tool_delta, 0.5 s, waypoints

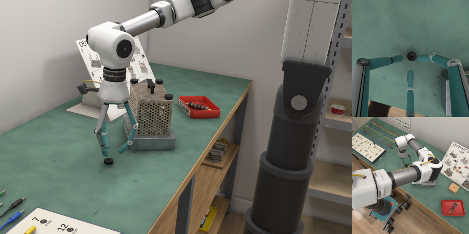R -132 511 1042, 0 100 0, 44 0 90, 38, tips 0 -26 199, 22 12 200, -22 13 199. Base. Camera 560, 3 36 93, 100 -9 0

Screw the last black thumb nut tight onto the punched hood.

R507497536500499501494t500505500i495498500m504498500
